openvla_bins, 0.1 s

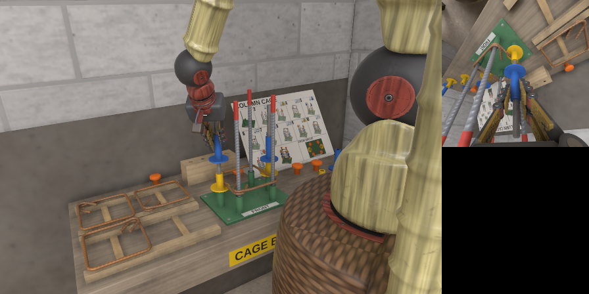R -11 -17 881, 18 56 81, -97 -2 22, 20. Base. Camera 518, -5 -94 -35

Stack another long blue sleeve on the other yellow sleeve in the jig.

129 136 131 128 128 128 1 128 128 128
